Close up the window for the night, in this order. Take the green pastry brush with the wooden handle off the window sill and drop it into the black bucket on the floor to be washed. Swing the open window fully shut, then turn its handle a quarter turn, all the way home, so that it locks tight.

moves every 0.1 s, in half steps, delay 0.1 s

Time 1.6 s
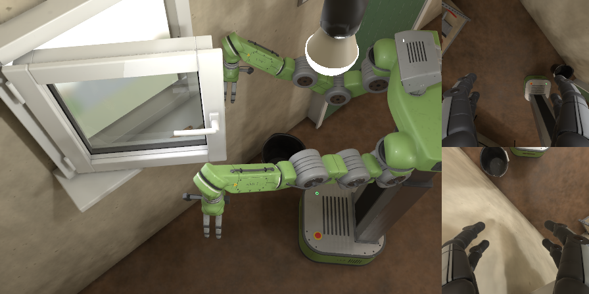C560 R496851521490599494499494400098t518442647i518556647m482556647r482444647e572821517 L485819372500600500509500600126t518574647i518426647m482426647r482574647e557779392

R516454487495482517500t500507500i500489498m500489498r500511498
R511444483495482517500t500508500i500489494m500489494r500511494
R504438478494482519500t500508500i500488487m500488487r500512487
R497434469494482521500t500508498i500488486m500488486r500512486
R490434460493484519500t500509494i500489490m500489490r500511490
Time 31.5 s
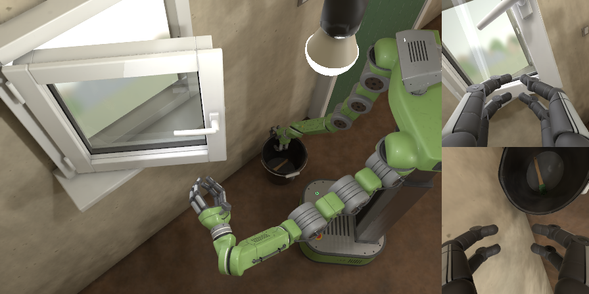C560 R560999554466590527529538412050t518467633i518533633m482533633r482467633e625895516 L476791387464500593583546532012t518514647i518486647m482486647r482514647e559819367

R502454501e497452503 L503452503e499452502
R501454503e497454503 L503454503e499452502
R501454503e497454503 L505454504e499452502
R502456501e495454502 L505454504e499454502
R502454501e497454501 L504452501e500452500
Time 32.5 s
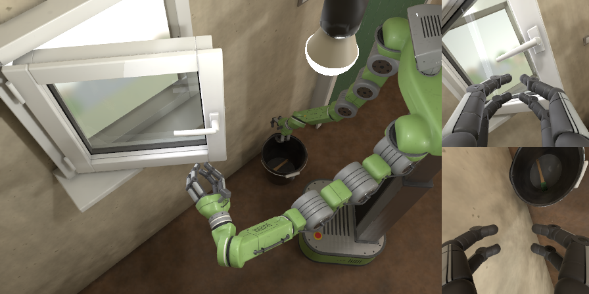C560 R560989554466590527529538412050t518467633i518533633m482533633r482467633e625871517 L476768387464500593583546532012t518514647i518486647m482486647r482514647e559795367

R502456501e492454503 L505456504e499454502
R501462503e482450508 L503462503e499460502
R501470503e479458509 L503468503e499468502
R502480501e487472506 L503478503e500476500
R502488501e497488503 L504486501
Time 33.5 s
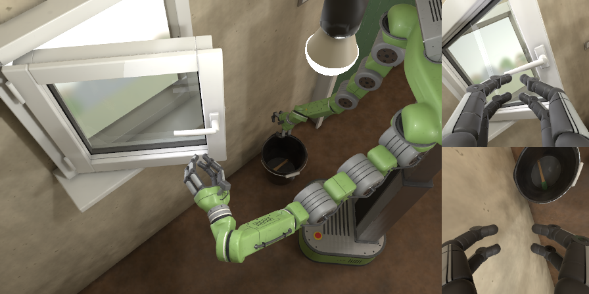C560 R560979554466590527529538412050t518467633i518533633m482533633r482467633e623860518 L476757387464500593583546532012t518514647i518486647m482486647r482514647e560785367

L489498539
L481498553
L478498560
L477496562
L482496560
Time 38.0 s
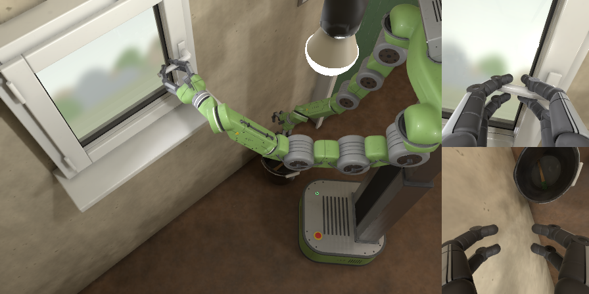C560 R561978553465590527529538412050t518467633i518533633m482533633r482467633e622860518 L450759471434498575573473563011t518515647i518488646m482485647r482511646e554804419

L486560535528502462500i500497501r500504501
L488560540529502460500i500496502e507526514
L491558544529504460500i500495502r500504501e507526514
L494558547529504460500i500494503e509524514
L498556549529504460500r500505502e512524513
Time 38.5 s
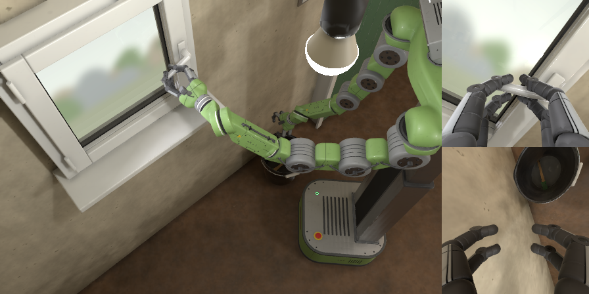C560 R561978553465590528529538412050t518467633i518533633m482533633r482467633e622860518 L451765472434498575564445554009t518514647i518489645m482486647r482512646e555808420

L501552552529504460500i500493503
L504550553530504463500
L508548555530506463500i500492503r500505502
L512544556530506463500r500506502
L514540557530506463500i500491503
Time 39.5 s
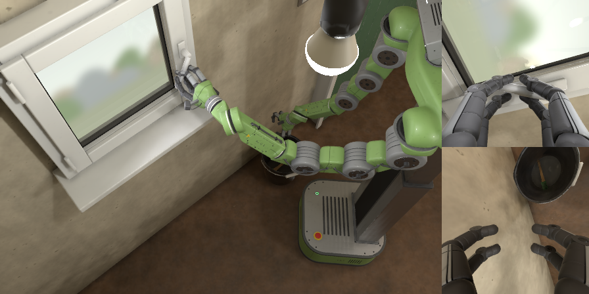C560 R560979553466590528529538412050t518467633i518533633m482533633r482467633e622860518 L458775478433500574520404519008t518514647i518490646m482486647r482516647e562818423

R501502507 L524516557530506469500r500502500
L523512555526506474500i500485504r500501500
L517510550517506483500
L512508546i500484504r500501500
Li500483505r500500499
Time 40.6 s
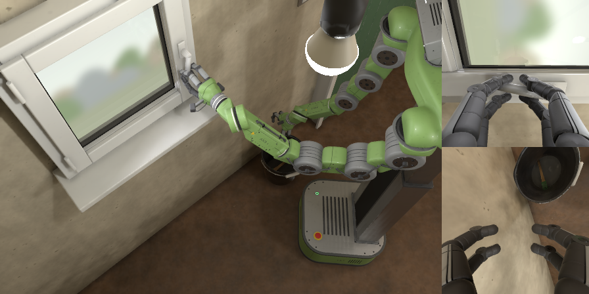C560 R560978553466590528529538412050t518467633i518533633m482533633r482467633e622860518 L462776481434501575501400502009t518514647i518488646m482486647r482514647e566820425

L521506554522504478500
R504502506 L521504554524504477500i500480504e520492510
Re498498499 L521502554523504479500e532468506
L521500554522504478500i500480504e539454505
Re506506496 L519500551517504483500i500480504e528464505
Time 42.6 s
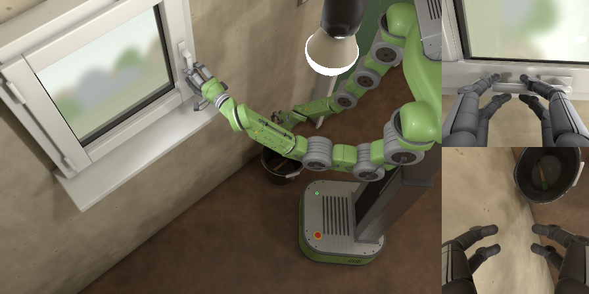C560 R560979554466590527530538412050t518467633i518533633m482533633r482467633e623860518 L466778483435500576498400499032t519516647i518467650m482485647r482515647e574816422

L560498438t500506500i500504498
L548500450i500507499
L534500464t501498500i500508500
L522498478
Lt500499500
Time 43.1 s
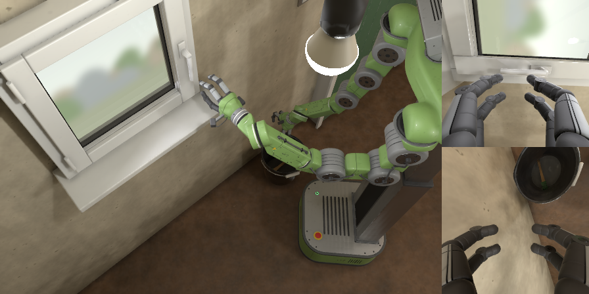C560 R560979554465590527529538412050t518467633i518533633m482533633r482467633e622860518 L480777467435500576498400499038t518526647i518472647m482475647r482525647e583822415

L506498496
hold
hold
hold
hold
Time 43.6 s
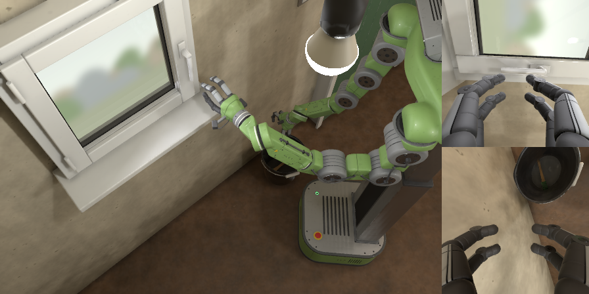C560 R560979554466590527529538412050t518467633i518533633m482533633r482467633e622860518 L481777466435500576499400499034t518525647i518475647m482475647r482525647e584822415

L501500496
hold
hold
L503498497
hold
L503498499
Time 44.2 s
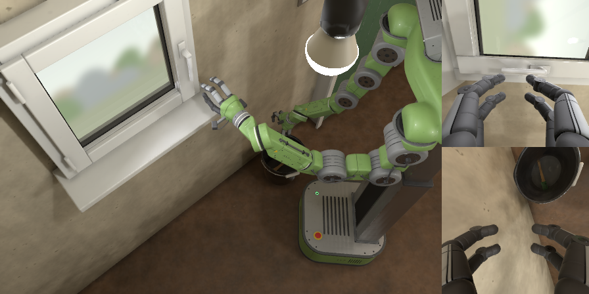C560 R560979554466590527529538412050t518467633i518533633m482533633r482467633e622860518 L481777466435500576498400499034t518525647i518475647m482475647r482525647e584822414

hold
hold
hold
hold
hold
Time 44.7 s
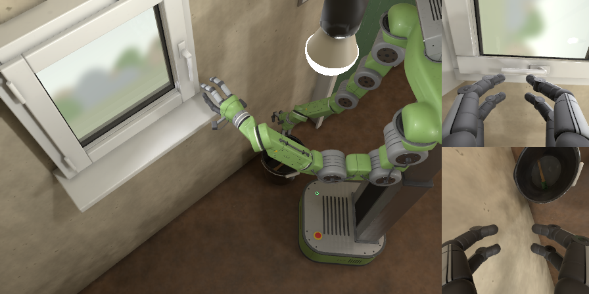C560 R560979554466590527529538412050t518467633i518533633m482533633r482467633e622860518 L481777466435500576498400499034t518525647i518475647m482475647r482525647e584822414

hold
hold
hold
hold
hold
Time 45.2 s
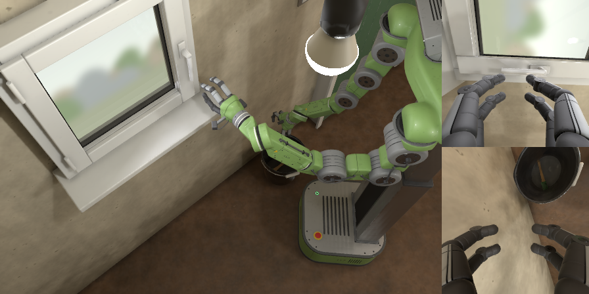C560 R560979554466590527529538412050t518467633i518533633m482533633r482467633e622860518 L481777466435500576498400499034t518525647i518475647m482475647r482525647e584822414

done
